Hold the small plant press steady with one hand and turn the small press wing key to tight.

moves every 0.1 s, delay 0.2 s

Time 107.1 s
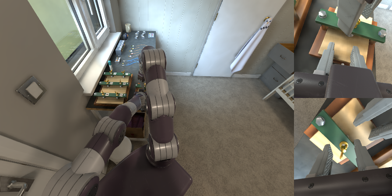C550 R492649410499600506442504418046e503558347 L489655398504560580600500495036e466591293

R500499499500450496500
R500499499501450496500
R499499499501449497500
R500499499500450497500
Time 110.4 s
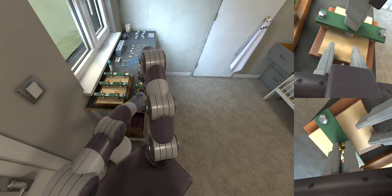C550 R492649410499600506430504429012e502558347 L489655398504560580600500495036e466591293

R500498501500540503500
R500498501501531503500
R500498501501522502500
R500498501501514501500
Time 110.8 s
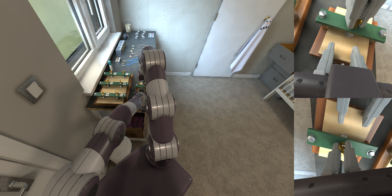C550 R492649410499600505401500483012e503558347 L489655398504560580600500495036e466591293

R500498500501507500500
hold
hold
R499498499500502500534
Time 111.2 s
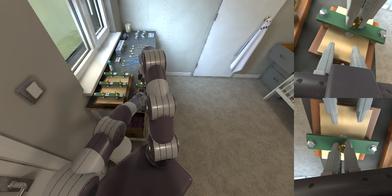C550 R492649410499600506400499494012e503558347 L489655398504560580600501495036e466591293

hold
R500499499501501499500
hold
R500498498500500500500 L500504497
R500492497 L500500496
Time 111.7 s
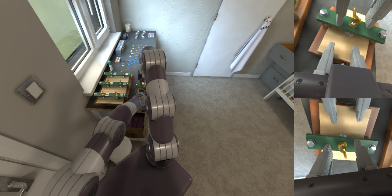C550 R492649410499600506400499496046e503558347 L489655398504560580600500495036e466591293

R501484496 L499495494
R502476489 L499487492
R503470481 L500478490
R504469472 L500472487
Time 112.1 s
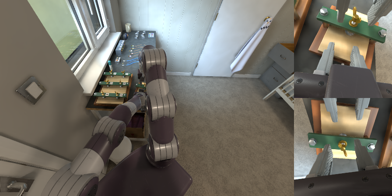C550 R492645409499600506400499496046e503554343 L489653397504560580600500495036e466587291

R505470465 L499469486
R507471456 L499467487
R508474450 L499467488
R507479454 L500473489
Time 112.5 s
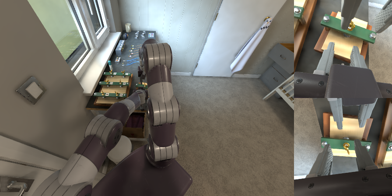C550 R494632397499600507400499496046e506542328 L489641392504560580600500495036e465576286

R505486464 L500481492
R503493480 L500490496
hold
R500502493
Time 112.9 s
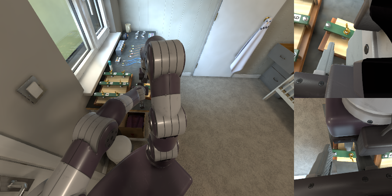C550 R497624381499600508400499497046e508536315 L489631388504560580600500495036e464569283

hold
L498501499
R500500496501498500500 L497501493
R501498502502498500500 L497502486
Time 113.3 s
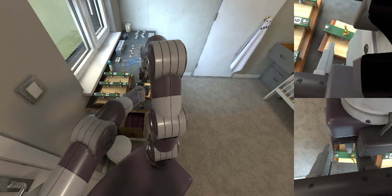C550 R497624380499600505400499498046e508536315 L489631388504558582600501494036e464570282

R501496510504498500500 L498502477
R502494516506498500500 L498503471
R501494513505499500500 L498500475
R500495509 L499500481
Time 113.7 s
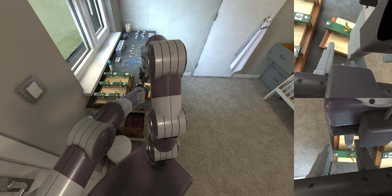C550 R497623383498600508400498496046e508536316 L488631382504559580600500495036e463567276

R500497505 L500500489
R500499501501500500500
hold
hold
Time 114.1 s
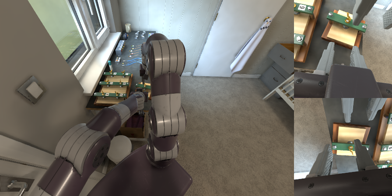C550 R498621387498599511400498496046e508537318 L488631376504560580600500495036e462565273

hold
hold
hold
hold
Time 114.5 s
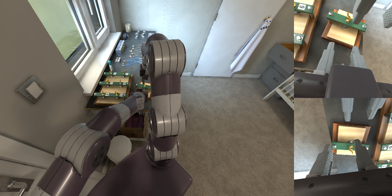C550 R498621387498599512400498496046e508537317 L488631376504560580600500495036e462565273

hold
hold
hold
hold
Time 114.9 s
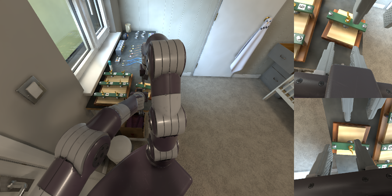C550 R498621387498599512400498496046e508537317 L488631376504560580600500495036e462565273

hold
hold
hold
hold
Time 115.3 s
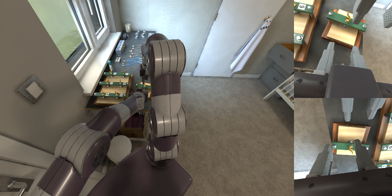C550 R498621387498599512400498496046e508537317 L488631376504560580600500495036e462565273

done
